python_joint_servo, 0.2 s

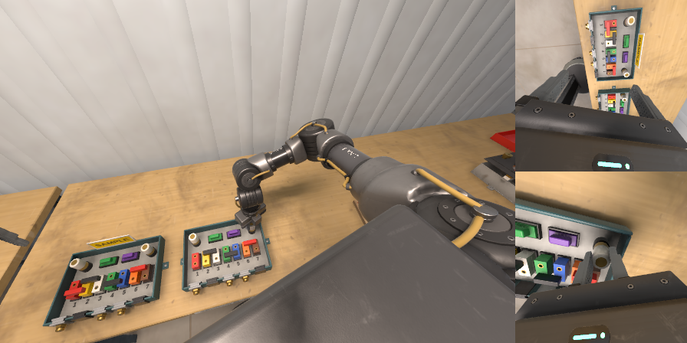R joints 70 25 -104 105 -73 -23 158, 413 -168 65, 0 0 -100, 19 -98 0, 29. L joints 132 52 -128 124 -74 19 -147, 430 371 373, 0 0 -100, 84 -54 0, 110. Torso joints 914. Base. Head -28 49. Camera 119 -37 757, 58 -31 -75, -48 -88 0
right.servo_j([1.220, 0.436, -1.817, 1.840, -1.266, -0.406, 2.756])
right.gripper.move(0.029)
left.servo_j([2.306, 0.907, -2.230, 2.157, -1.294, 0.331, -2.563])
left.gripper.move(0.110)
torso.move(0.914)
base.move(0.000, 0.000, 0.000)
head.move(-0.497, 0.851)

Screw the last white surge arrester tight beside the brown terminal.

right.servo_j([1.216, 0.437, -1.823, 1.837, -1.261, -0.419, 2.767])
right.gripper.move(0.000)
left.servo_j([2.305, 0.904, -2.229, 2.156, -1.293, 0.331, -2.561])
